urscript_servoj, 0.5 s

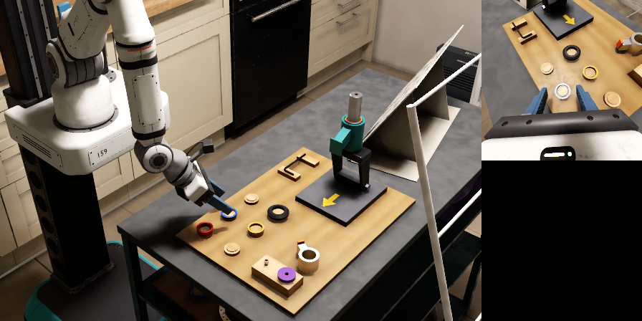R joints 11 40 135 104 40 8, 481 59 66, 33 57 -76, 86 -51 -1, 57. Torso joints 568. Base. Camera 1266 -724 969, -55 60 -58, 74 67 -2
servoj([0.1902, 0.6998, 2.3592, 1.8101, 0.6913, 0.1319])
rq_move(123)
set_torso([0.568])
set_base([0.000, 0.000, 0.0000])

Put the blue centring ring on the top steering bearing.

servoj([0.1551, 0.7784, 2.3266, 1.9086, 0.7011, 0.0489])
